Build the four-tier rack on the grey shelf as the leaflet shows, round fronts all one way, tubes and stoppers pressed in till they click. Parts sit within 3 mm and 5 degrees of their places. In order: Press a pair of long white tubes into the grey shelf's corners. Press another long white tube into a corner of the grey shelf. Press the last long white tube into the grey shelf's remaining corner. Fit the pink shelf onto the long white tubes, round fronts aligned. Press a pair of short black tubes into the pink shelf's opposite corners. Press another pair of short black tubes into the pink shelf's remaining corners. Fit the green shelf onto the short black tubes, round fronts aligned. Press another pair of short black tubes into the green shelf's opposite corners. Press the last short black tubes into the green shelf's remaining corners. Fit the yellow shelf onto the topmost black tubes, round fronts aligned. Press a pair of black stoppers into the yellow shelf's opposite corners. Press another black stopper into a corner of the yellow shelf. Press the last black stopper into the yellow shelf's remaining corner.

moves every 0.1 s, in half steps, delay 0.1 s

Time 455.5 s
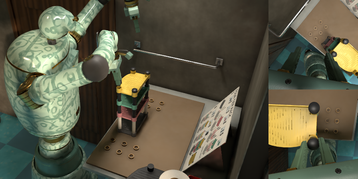C535 R484690540521598497487500401026e467628470 L505656610521598501507500400052e456631664

R498516506e511514506
R499520504
R497518501
R498518499
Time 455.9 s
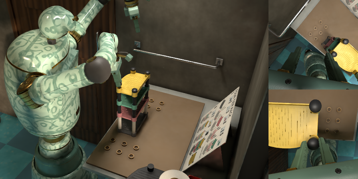C535 R484694541521598497487500401026e469630471 L505656610521598501508500400052e456631664

R498516499
R500516500
R500516500
R498518499
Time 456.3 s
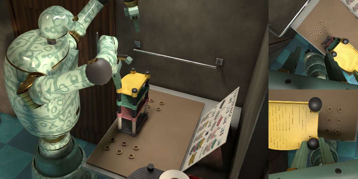C535 R484697541521598497487500401026e470632471 L505656610521598501508500400052e456631664

R501522498
hold
hold
R500510500
R500502500
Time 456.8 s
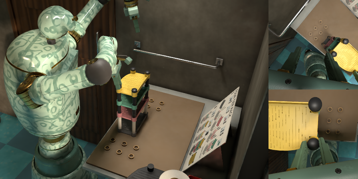C535 R484697541522598497486500401026e470632471 L505656610521598501507500400052e456631664

R501496498
R498490499
R498490499
hold
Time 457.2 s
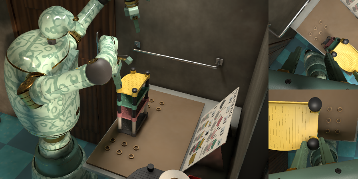C535 R484697541521598497487500401026e469631471 L505656610521598501508500400052e456631664

hold
R500502500
R498504499501500498527
R498504499
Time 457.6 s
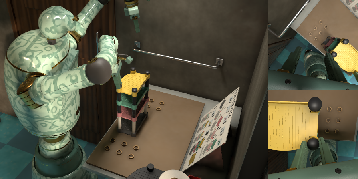C535 R484696541520598497486500401026e469631471 L505656610521598501508500400052e456631664

hold
hold
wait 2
R498472499
R499448491
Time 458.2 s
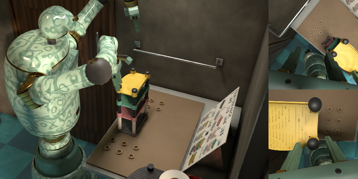C535 R484697541521598497486500401053e470632471 L505656610521598501508500400052e456631664

R497444459e474480459
R494452426e466490427
R493460404e457496411
R495466399
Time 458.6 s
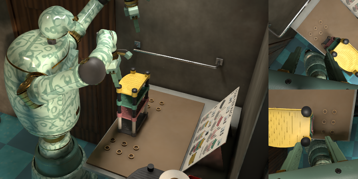C535 R484686532521598498487500401053e464627462 L505656610521598501508499400052e456631664

R495474411
R495480430
R497490461
hold
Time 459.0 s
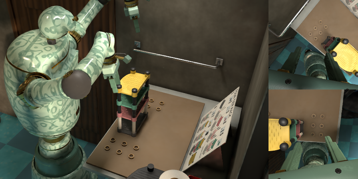C535 R483679513521598498487501401053e454628444 L505656610521598501507500400052e456631664

hold
hold
R498498499
hold
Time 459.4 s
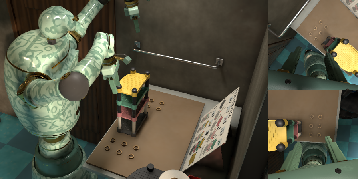C535 R483679512521598497487500401053e453628443 L505656610521598501508500400052e456631664

hold
hold
hold
hold
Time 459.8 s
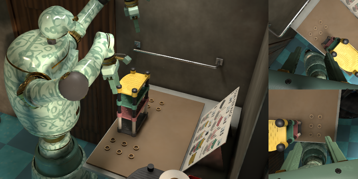C535 R483679512521598497487500401053e453628443 L505656610521598501508500400052e456631664

hold
hold
hold
hold
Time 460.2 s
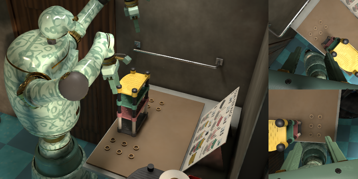C535 R483679512521598497487500401053e453628443 L505656610521598501508500400052e456631664

done
